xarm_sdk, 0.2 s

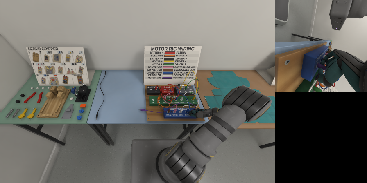R 366 -201 51, 75 26 -61, -32 95 1, 5, tips 11 28 89, 15 53 91, 5 38 53. Base. Head 0 52. Camera 14 158 701, 62 0 -79, 0 -100 0
arm.set_servo_cartesian([366.1, -200.8, 51.3, 179.2, 52.4, -161.8])
arm.set_gripper_position(49)
arm.move_thumb(11.5, 28.2, 88.8)
arm.move_index(15.1, 53.3, 90.6)
arm.move_middle(5.3, 37.6, 52.7)
base.move(0.0, 0.0, 0.0)
head.move(0.0, 52.0)

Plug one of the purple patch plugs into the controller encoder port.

arm.set_servo_cartesian([361.9, -202.3, 57.1, 179.1, 52.4, -164.1])
arm.set_gripper_position(124)
arm.move_thumb(13.3, 22.1, 90.7)
arm.move_index(14.1, 56.0, 91.1)
arm.move_middle(5.3, 36.6, 60.7)
base.move(0.1, 0.0, 0.0)
